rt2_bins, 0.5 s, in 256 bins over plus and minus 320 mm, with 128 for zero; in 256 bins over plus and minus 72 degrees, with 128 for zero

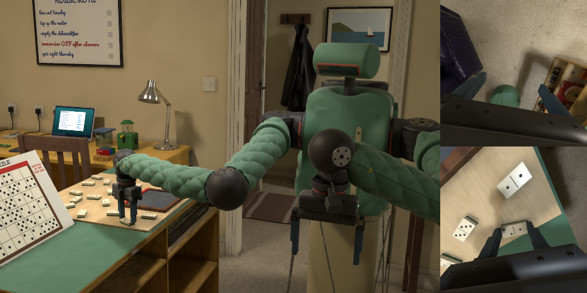R 409 -704 33, 0 0 -100, 32 95 0, 53. L 873 54 242, 0 0 -100, 0 -100 0, 110. Base. Camera 1747 164 652, -91 -35 -22, -36 93 1

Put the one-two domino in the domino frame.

0 127 127 136 128 128 126 151 128 128 128 128 128 128 0 128 128 128
